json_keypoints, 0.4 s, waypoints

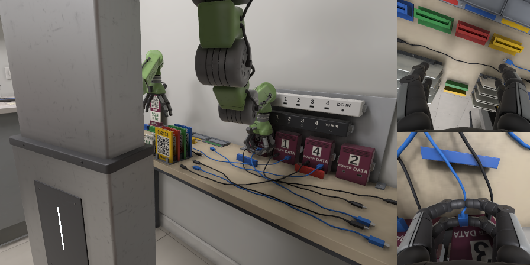R 570 -182 22, 8 2 -100, 28 96 5, 0, tips 18 -4 130, 18 9 130, -18 12 129, -18 -14 128. L 557 342 144, 2 1 -100, 1 -100 -1, 126, tips 18 74 147, 18 -74 147, -18 -74 147, -18 74 147. Base. Camera -404 -409 367, 85 45 -26, 47 -88 2
{"right": {"points": [559.9, -184.2, 141.6, 567.2, -191.1, 21.6, 572.8, -171.9, 22.5], "thumb": [18.1, -4.2, 129.9], "index": [18.4, 8.9, 129.9], "middle": [-18.4, 12.3, 128.5], "ring": [-18.4, -13.6, 128.4]}, "left": {"points": [554.3, 341.4, 264.0, 558.2, 269.4, 143.4, 556.3, 415.5, 144.7], "thumb": [18.4, 74.0, 146.6], "index": [18.4, -74.1, 146.5], "middle": [-18.4, -74.1, 146.5], "ring": [-18.4, 74.1, 146.5]}, "base": [0.0, 0.0, 0.000]}

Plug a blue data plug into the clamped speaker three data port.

{"right": {"points": [572.5, -187.7, 145.2, 580.6, -195.1, 25.2, 586.3, -175.4, 26.1], "thumb": [18.8, 15.2, 112.6], "index": [18.4, -21.0, 103.9], "middle": [-18.4, -15.0, 108.1], "ring": [-18.4, 15.6, 106.6]}, "left": {"points": [556.1, 341.1, 263.3, 559.6, 269.2, 142.7, 557.7, 415.2, 144.0]}, "base": [0.0, -0.1, 0.000]}
